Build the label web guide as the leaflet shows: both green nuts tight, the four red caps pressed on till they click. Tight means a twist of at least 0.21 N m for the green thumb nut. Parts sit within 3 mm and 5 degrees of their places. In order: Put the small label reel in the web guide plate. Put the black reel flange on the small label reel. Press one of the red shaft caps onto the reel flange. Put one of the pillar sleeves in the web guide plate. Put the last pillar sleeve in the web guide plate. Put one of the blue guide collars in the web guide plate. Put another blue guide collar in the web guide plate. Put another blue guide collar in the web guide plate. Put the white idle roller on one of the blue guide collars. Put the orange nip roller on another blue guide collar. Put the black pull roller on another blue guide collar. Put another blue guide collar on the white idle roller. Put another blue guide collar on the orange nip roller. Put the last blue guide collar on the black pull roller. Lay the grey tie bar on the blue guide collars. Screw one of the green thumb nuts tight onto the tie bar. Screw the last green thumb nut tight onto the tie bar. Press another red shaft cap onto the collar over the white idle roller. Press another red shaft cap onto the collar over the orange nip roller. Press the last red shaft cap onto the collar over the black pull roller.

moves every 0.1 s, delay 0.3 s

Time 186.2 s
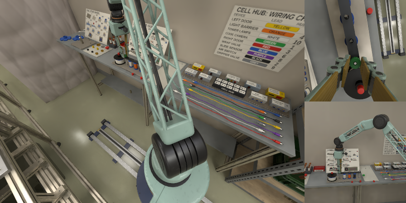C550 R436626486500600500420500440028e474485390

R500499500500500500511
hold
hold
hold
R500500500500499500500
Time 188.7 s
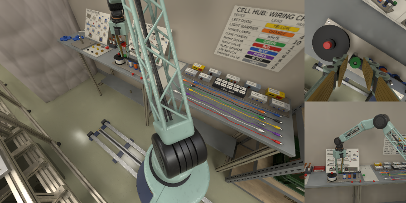C550 R436626486500600500600500496039e474484389

R500500500500458500500
R500500500500458499500
R500500500500459499500
R500500500500459500500
R501500500500458500500
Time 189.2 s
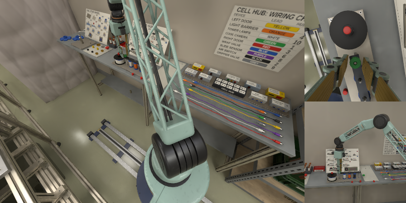C550 R436626486500600500574500568039e474484389

R500500500500458500500
R499500500500458500500
R500500500500458500500
R500500500500458500500
R500500500500458500500
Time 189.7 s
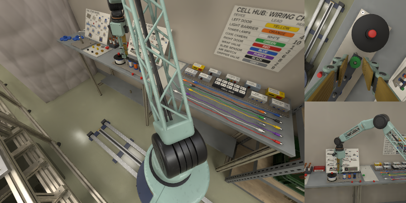C550 R436626486500600500506500600039e474484390

R500500500500459500500
R500500500500459500500
R500500500500458500500
R500500500500461500500
R500500500500476500500
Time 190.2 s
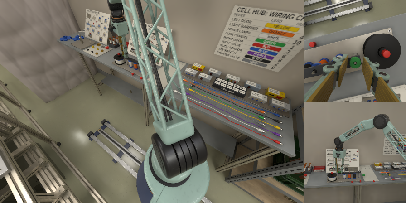C550 R436626486500600500434500575039e474484390

R500500500500491500500
hold
hold
hold
hold
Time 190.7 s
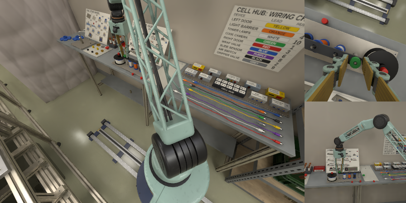C550 R436626486500600500408500538039e474485390

R500501500
hold
hold
hold
R500500500500500500461
hold
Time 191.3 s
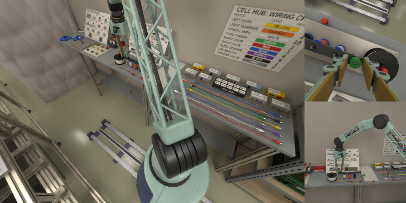C550 R436626486500600500408500539039e474485390

hold
hold
R500500500500503500500
R500500500500517500500
R500500500500532500500
R500500500500540500500
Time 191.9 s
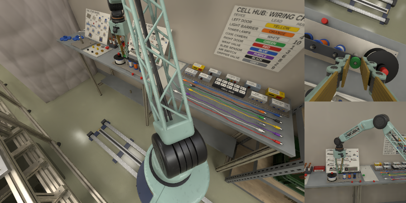C550 R436626486500600500408500540028e474485390

R500500500500541500500
R500500500500542500500
R500500500500541500500
R500500500500541500500
R500500500500541500500
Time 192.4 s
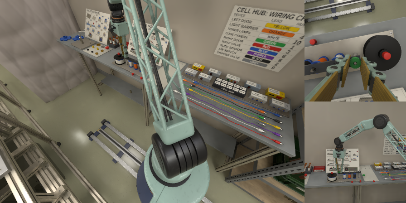C550 R436626486500600500447500585028e474485390

R500500500500541500500
R500500500500541500500
R500500500500542500500
R500500500500541500500
R500500500500541500500
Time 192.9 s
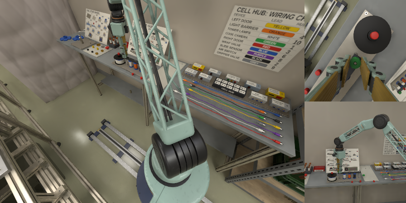C550 R436626486500600500528500596028e474485390

R500500500500541500500
R500500500500541500500
R500500500500541500500
R500500500500541500500
R500500500500541500500
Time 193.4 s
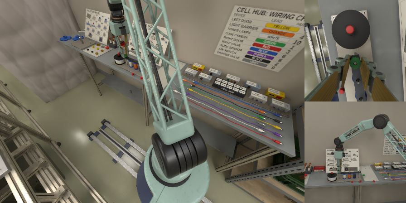C550 R436626486500600500587500550028e474485390

R500500500500541500500
R500500500500541500500
R500500500500541500500
R500500500500541500500
R500500500500541500500
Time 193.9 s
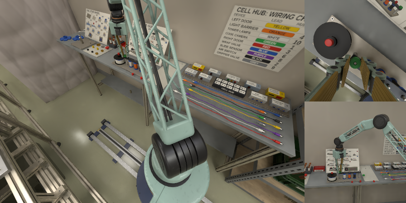C550 R436626486500600500599500484028e474485390

R500499500500541500500
R500499500500532500500
R500499500500520500500
R500499500500512500500
R500499500500511500500
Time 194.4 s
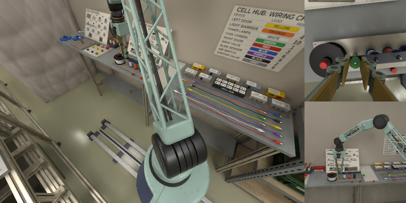C550 R436626486500600500558500419028e474485390

R500499500500511500500
R500499500500510500500
R500499500500510500500
R500499500500511500500
R500499500500511500500
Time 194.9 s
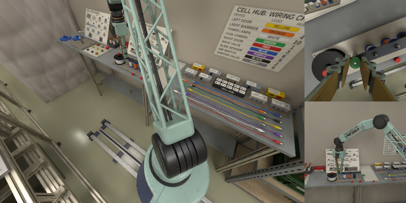C550 R436626486500600500542500409028e474485390

R500499500500511500500
R500499500500508500500
hold
hold
hold
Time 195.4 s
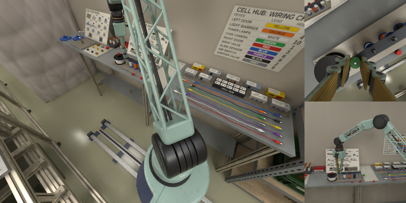C550 R436626486500600500525500403028e474485390

hold
R500498500
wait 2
R500498500500505500500
R500498500500509500500
R500498500501512500500
R500497500501512500500
R500497500500511501500
R500497500499511501500
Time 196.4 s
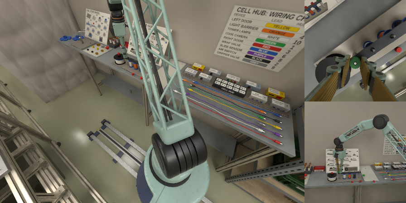C550 R436626486500600500517500401028e474485390

R500497500500511500500
R499497500500511500500
R499497500500512500500
R499498500500512500500
R499498500500512500500
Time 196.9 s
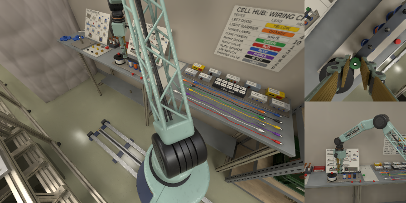C550 R436626486500600500500500400027e474485390

R499498500500512501500
R499498500500512501500
R499498500500512501500
R499498500500513500500
R500498500500512500500
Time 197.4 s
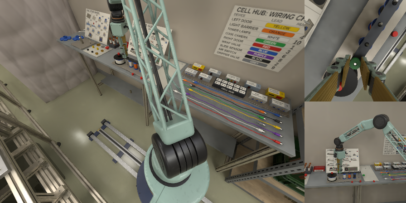C550 R436626486500600500479500402027e474485390

R500498500500512500500
R500498500500512500500
R501498499500512500500
R501498499501510500500
R501497499501507500500
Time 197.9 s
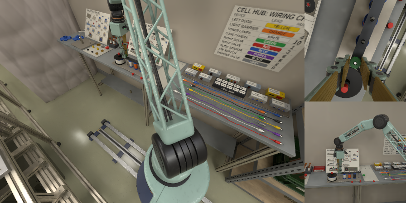C550 R436626486500600500459500409028e474485390

hold
R501497500499501499500
hold
hold
R501497499500503500500
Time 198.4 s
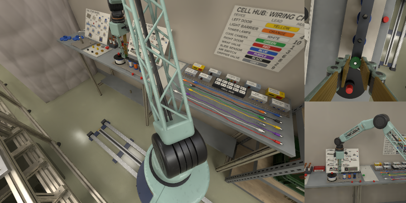C550 R436626486500600500448500414028e474485389

R501497499500507500500
R501497499500509500500
R500497500500509500500
R500497500500508500500
R500497500500508500500
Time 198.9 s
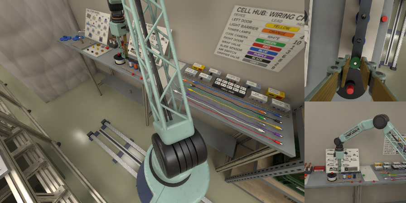C550 R436626486500600500443500418028e474485389

hold
R500497500500503500500
hold
hold
R500500500500500500500
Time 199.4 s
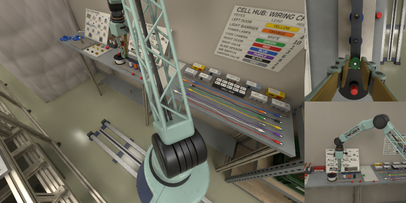C550 R436626485500600500435500424027e474485390

hold
hold
hold
R500500500500500500518
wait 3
R500499500
R501490499500501500500
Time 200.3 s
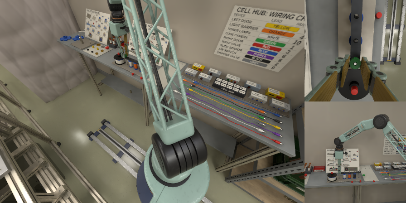C550 R436626486500600500434500425043e474485390

R502478499
R509473496
R519478491
R531489484
R539496481
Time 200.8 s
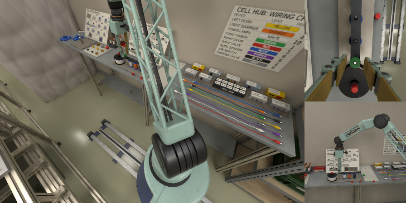C550 R436622485500600500434500425045e475483388

R538501482499493500500
R532501485499485499500
R525501488499474499500
R521500489499466499500
R520501491500461499500
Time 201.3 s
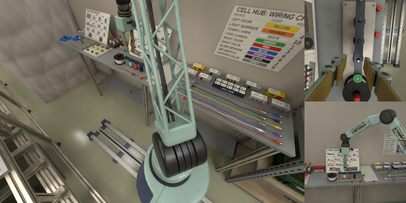C550 R453617477499600501439500421045e486472379

R519502491500460499500
R519500491500461499500
R520500490499461499500
R520501490499461499500
R520501490500461499500
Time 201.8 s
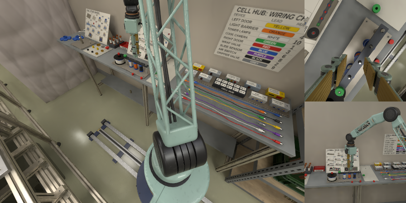C550 R463617472499600501492501400045e491469376

R519500491500461499500
R520500490500460499500
R519502491499460499500
R520501490499461499500
R520500491500461499500
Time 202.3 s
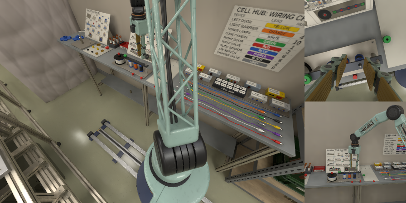C550 R475617467499600501566501425045e497465371

R520500490500461499500
R519500490500461499500
R519502491500461499500
R519502490499460499500
R519503491500461499500
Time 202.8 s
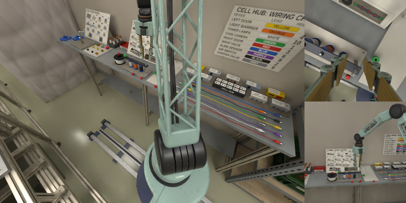C550 R485618462499600501599501488045e502462368

R519506492500461499500
R518508491500461499500
R515512492499460499500
R514515493500460499500
R511518496500460499500
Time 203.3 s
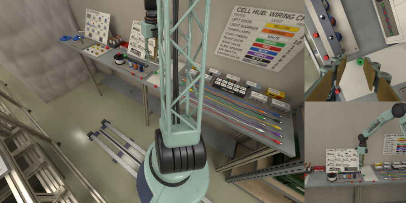C550 R495620457499600501582500557045e507461366

R508519495500460499500
R505521497500460499500
R503520498500462499500
R502515500500474499500
R501506500500489500500
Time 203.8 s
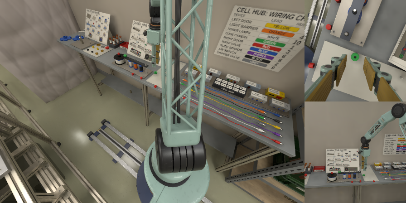C550 R501629454499600500522500598045e509463370

R500500500501498500500
hold
hold
hold
hold
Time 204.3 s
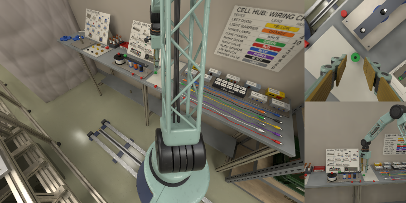C550 R502634454500600500490500600045e509464372

R500500500
R500501500
hold
hold
hold
R500510500
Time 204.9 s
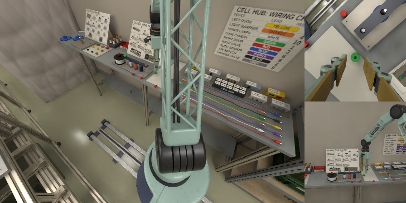C550 R502634454500600500491500600045e509464372

R500520500
R500526500
R500523500
R500518500500500500500
R500513500
R500506499
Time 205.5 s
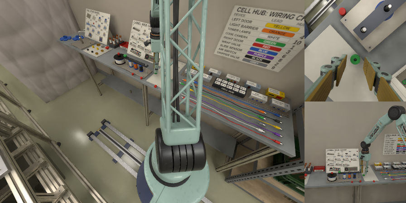C550 R502641454500600500491500600045e508467377

hold
hold
hold
R500500501500500500472
hold
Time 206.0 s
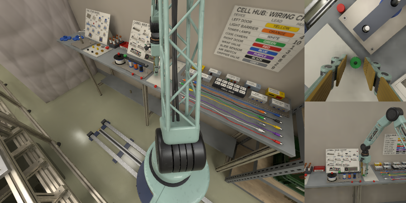C550 R502646454500600500491500600045e508470380

hold
hold
hold
hold
R500498500
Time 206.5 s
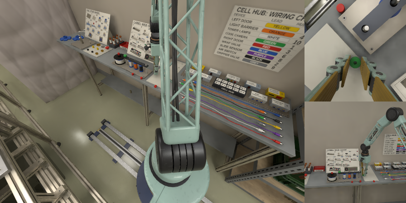C550 R502646454500600500491500600028e508470380

R500489500
R500479500
R499471499
R498469500
R496468500499496500500
R493470500499490500500
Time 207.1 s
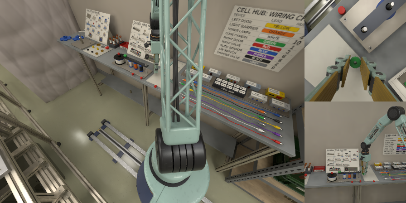C550 R502639454500600501491499600028e509466375

R489474500499478500500
R486478500500466500500
R484482500500459500500
R482484500499458500500
R480487500499459500500
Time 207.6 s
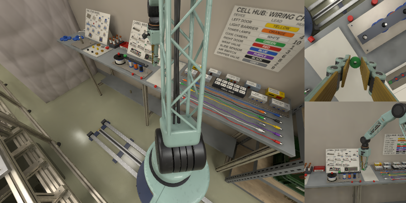C550 R498625454500600500468500595028e508461367

R479489500499459500500
R478490500500459501500
R478494500500461501500
R484503499500472501500
R491511499500485501500
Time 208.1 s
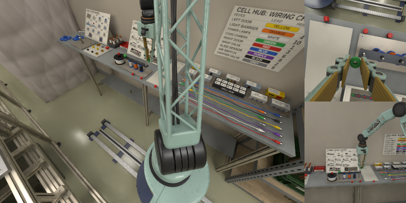C550 R487617454501600500408501539028e502459363

R496510500500494501500
hold
hold
hold
R500503500
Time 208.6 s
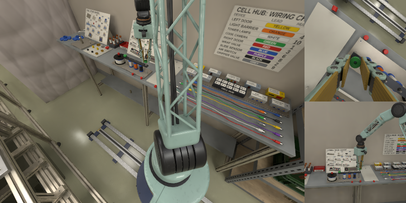C550 R482619454500600500401500512028e500460364

R500506500
R500507500
R500506500
R500506500
R500506500
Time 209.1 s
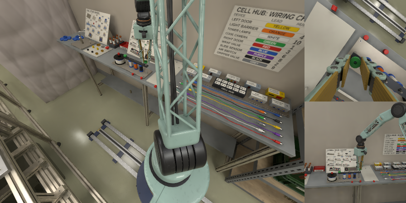C550 R482621454500600500401500512028e500460364

R500506500
R500505500
R500504500
R500501500500503500500
R500501500500517500500
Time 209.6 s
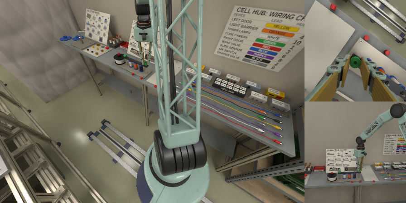C550 R482624453500600500401500512028e500462367

R500501500500532500500
R500501500500540500500
R500501500500541500500
R500501500500541501500
R500501500500541500500
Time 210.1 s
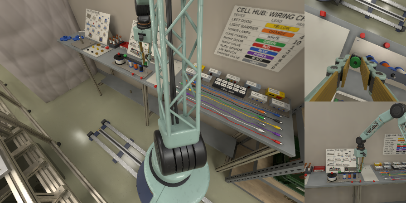C550 R482625454500600500413500549028e500462367

R500501500500541500500
R499501500500540500500
R500501500500541501500
R500501500500541501500
R500501500500540500500
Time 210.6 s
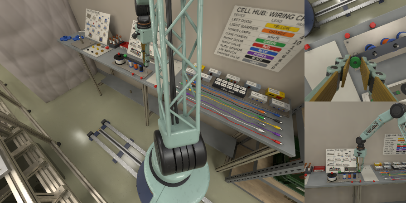C550 R482625454500600500470500595028e500462367

R499501500500540500500
R499501500500541500500
R500501500500541500500
R500501500500541500500
R500501500500540500500
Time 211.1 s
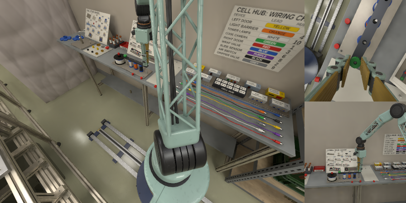C550 R482625454500600500543500590028e500462367

R500501500500541500500
R500501500500541500500
R500501500500540500500
R500501500500540500500
R500501500500541500500
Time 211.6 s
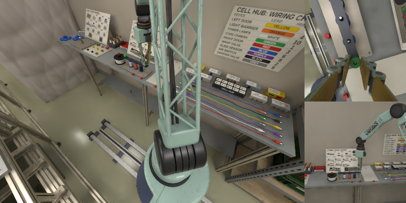C550 R482625454500600500593500536028e500462367

R500501500500541500500
R500501500500541500500
R500501500500541500500
R500501500500541500500
R500501500500541501500
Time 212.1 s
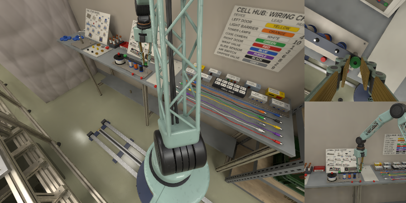C550 R482625454500600500595500470028e500462367

R500501500500541500500
R500501500500540500500
R500500500500540500500
R500500500500541501500
R500500500500541500500
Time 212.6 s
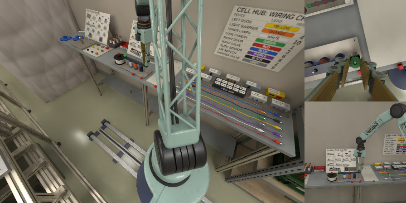C550 R482625454500600500549500413028e500462367

R500500500500541500500
R500500500500540500500
R500500500501540500500
R500500500500540500500
R500500500500541500500
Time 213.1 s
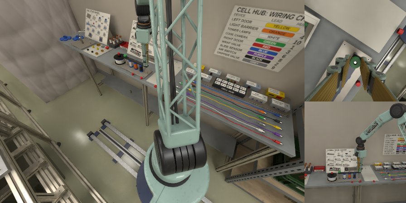C550 R482625454500600500476500403027e500462367

R500500500500541500500
R500500500500536500500
R500500500500521500500
hold
hold
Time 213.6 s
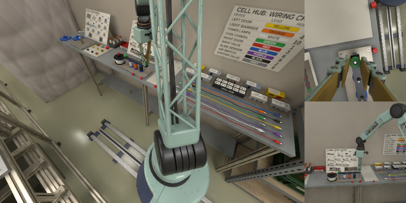C550 R482625454500600500413500450027e500462367

R500500500500500500512
hold
hold
hold
hold
R500500500500488500500
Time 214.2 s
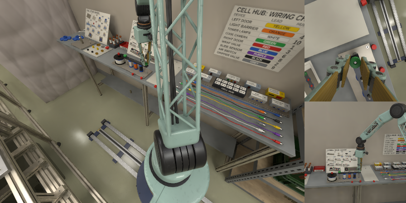C550 R482625454500600500411500455038e500462367

R500501500500471500500
R500501500500460500500
R500502500500458500500
R500501500500458500500
R500501500500458500500
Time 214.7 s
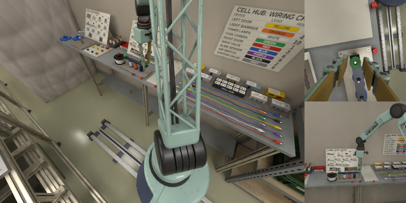C550 R482625454500600500426500433040e500462367

R500501500500458500500
R500501500500458500500
R500501500500458500500
R500501500500458500500
R500501500500458500500
